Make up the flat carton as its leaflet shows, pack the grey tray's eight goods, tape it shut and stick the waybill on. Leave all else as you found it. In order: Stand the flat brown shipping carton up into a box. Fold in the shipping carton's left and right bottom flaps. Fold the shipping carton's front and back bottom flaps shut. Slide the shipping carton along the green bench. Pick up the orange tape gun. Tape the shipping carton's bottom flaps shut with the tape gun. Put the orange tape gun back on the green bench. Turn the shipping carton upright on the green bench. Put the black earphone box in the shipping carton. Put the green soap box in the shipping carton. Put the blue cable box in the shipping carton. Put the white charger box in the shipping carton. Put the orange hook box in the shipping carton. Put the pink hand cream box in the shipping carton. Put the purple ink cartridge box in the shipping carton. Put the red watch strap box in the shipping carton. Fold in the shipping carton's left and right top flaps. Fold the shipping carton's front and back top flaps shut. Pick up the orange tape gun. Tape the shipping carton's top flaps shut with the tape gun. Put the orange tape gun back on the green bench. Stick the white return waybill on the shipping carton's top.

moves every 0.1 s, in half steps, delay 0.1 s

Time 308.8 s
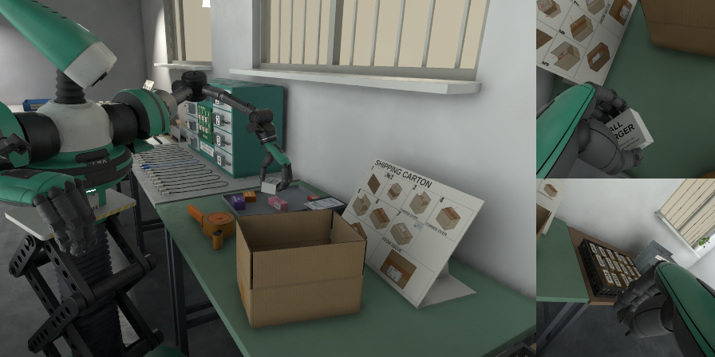C518 R434561366542591495590458489000t513543623i522550625m503550625r487551622l473553609e307532375 L504595527474596498413477543046t515483624i522422625m504422625r487423622l473425609e434524594

L505468393499534502500
L505470393499534504500
L505472391497534503500
L504474391499534502500
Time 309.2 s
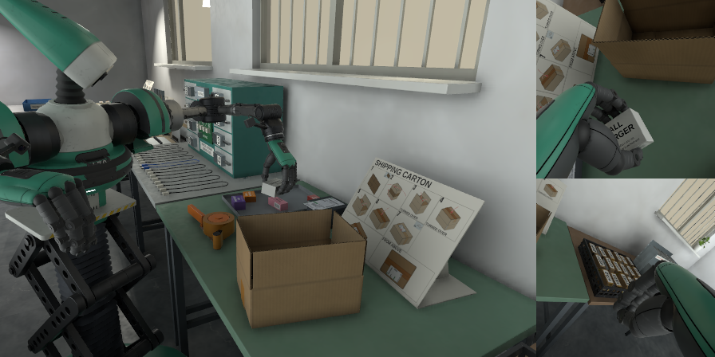C518 R434561366542591495590458489000t513543623i522550625m503550625r487551622l473553609e307532375 L505588505472596505427475564046t515483624i522422625m504422625r487423622l473425609e452547586

L502474388499534502500
L503476387499534502500
L503480387499534502500
L502484388499536504500t501484497i499510498m500505498
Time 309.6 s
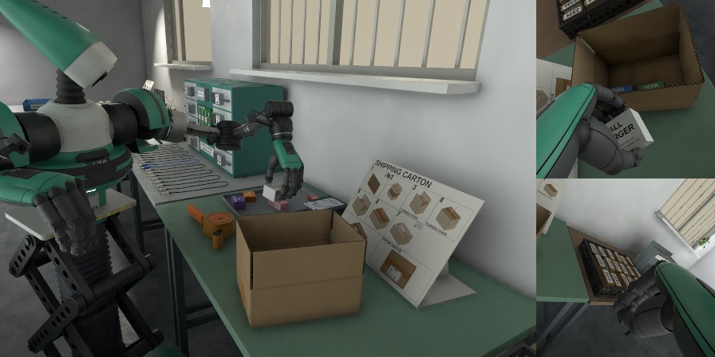C518 R434561366542591495590458489000t513543623i522550625m503550625r487551622l473553609e307532375 L506583481472595512446474580046t515483624i522422625m504422625r487423622l473425609e468564562

L502492388499536504500
L503502393499532502500
L501532415499526502500
L497564445499518502500
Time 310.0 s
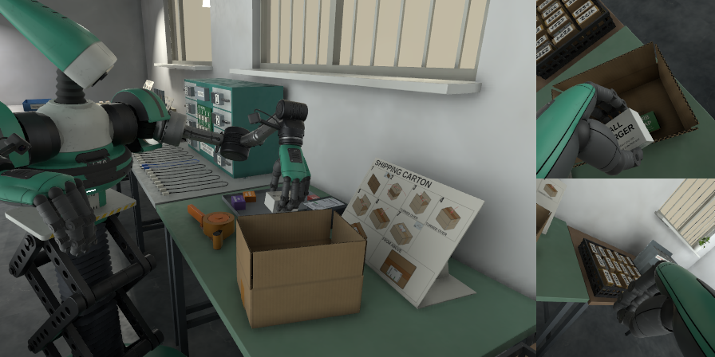C518 R434561366542591495590458489000t513543623i522550625m503550625r487551622l473553609e307532375 L507582457473594519469472591046t515483624i521422625m504422625r487423622l473425609e475564535

L495592480
L495606505498502499500
L494610513
L493606510e482536526
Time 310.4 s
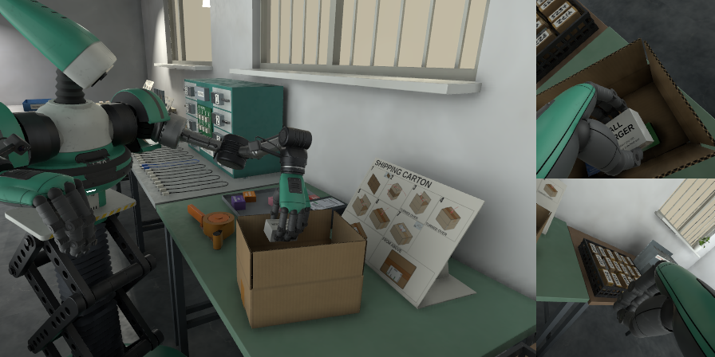C518 R434561366542591495590458489000t513543623i522550625m503550625r487551622l473553609e307532375 L506599451473594522478472593046t515483624i521422625m504422625r487423622l473425609e473570531

L494596507e484530518
L499582504e487526509
L500564500
L500542500
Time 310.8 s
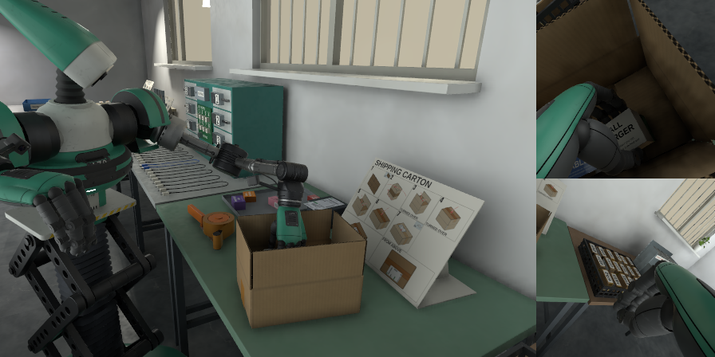C518 R434561366542591495590458489000t513543623i522550625m503550625r487551622l473553609e307532375 L505620452473594522478472593046t515483624i521422625m504422625r487423622l473425609e470577534

L500520500
hold
hold
Lt500488498i500508499m500503499
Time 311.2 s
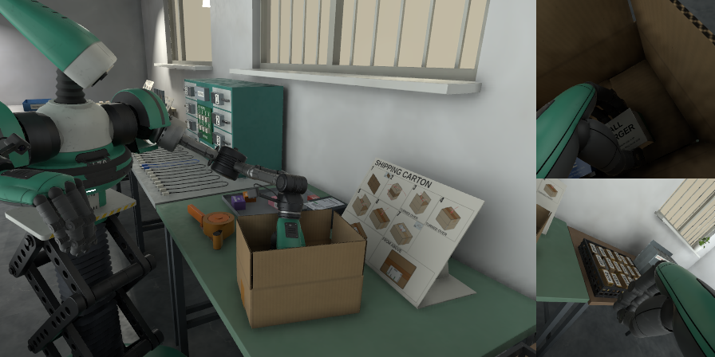C518 R434561366542591495590458489000t513543623i522550625m503550625r487551622l473553609e307532375 L505626452474594521478472593046t515483624i521422625m504422625r487423622l473425609e469579534

L500500500t500496500i500503500m500501500r500501500
Lt500501500i500499500m500499500r500499500l500499500
Lt500501500i500499500r500498500l500498500
Lt500501500i500498500m500498500r500497500l500497500
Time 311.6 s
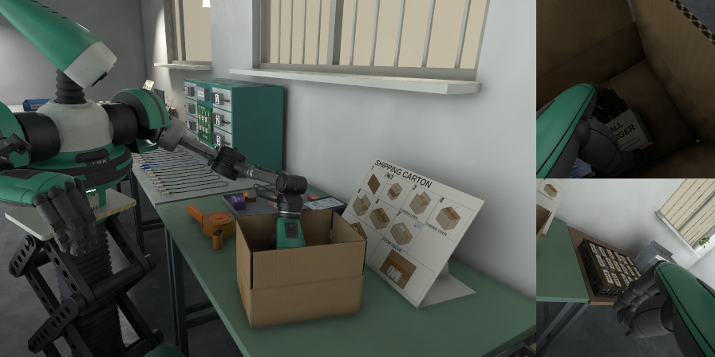C518 R434561366542591495590458489000t513543623i522550625m503550625r487551622l473553609e307532375 L505626452474594521478472593049t515485624i521421625m503421625r487423622l473425609e469579534

Lt500502500i500498500m500497500r500497500l500497500
Li500497500
Lt500502500i500498500m500499500
Lt500501500i500499500m500501500l500499500
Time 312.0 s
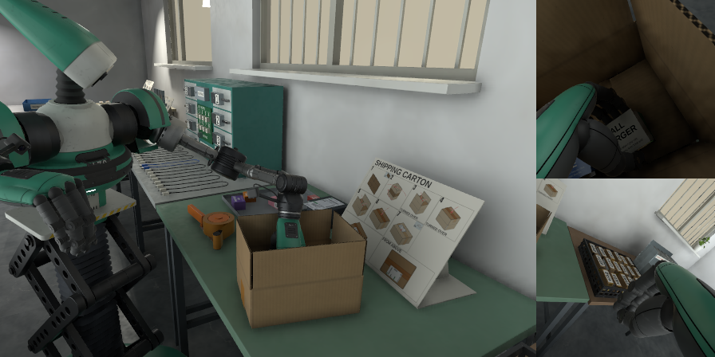C518 R434561366542591495590458489000t513543623i522550625m503550625r487551622l473553609e307532375 L505626452474594521478472593054t515487624i521418625m503418625r487419622l473421609e469579534

Lt500501500i500501500m500501500r500498500l500498500
L500492500l500495500
L500454500m500499500
L500410500
L502390499
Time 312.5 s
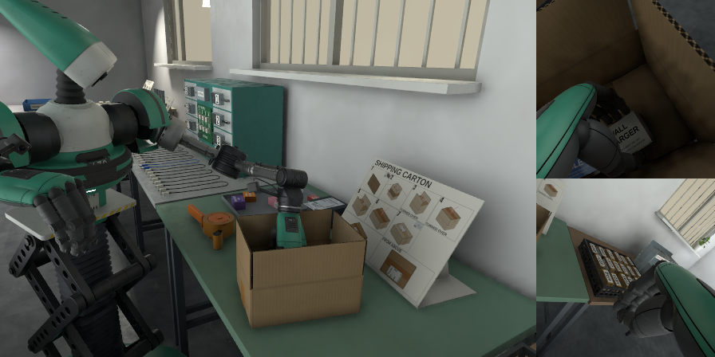C518 R434561366542591495590458489000t513543623i522550625m503550625r487551622l473553609e307532375 L505620452474594521478472593054t515488624i521418625m503419625r487418622l473417609e469578534

L504388493m501500501l499499500
L505388489
L506392493500498500500
L505406520501490498500
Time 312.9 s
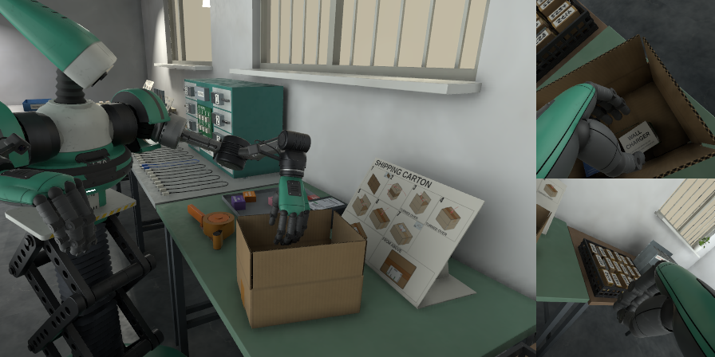C518 R434561366542591495590458489000t513543623i522550625m503550625r487551622l473553609e307532375 L506595450474594521477473593055t515488624i521418625m504418626r487418622l472416609e473570531

L502424552501482496500
L497452584500474494500e495486586
L491476606500468494500
L489490613500468494500
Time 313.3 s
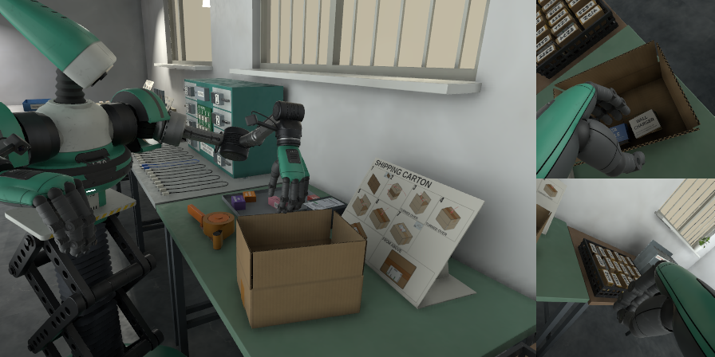C518 R434561366542591495590458489000t513543623i522550625m503550625r487551622l473553609e307532375 L506582463475595517462474589055t515488624i521418625m504418626r487418622l472416609e474565540

L489498613500470494500
L488502611500470494500
L486506610501470496500
L486510608501472496500
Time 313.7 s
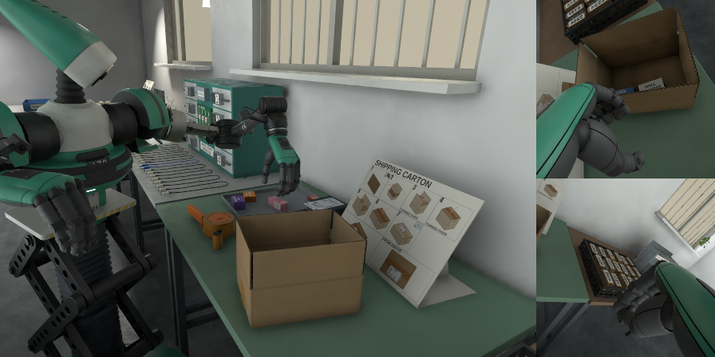C518 R434561366542591495590458489000t513543623i522550625m503550625r487551622l473553609e307532375 L504581484477597511443478579055t515488624i521418625m504418626r487418622l472416609e465562567

L485512604501476496500
L485514600501478496500e402354589
L485516600502476494500e393352562
L485516606500474494500e389378540
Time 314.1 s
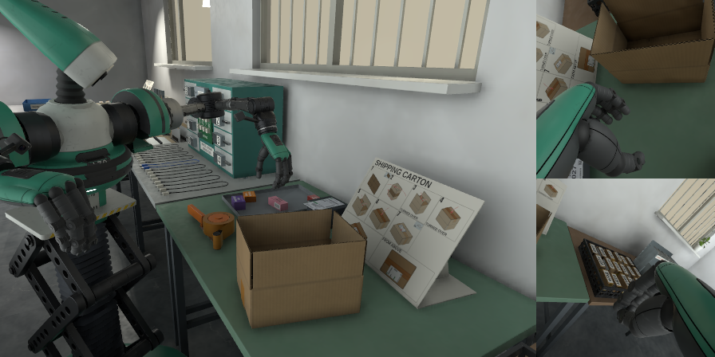C518 R434561366542591495590458489000t513543623i522550625m503550625r487551622l473553609e307532375 L501584509479598507427480565055t515488624i521418625m504418626r487418622l472416609e447539589

L484520610499474496500
L484522610499474496500
L484526610501474496500
L484526608501476496500
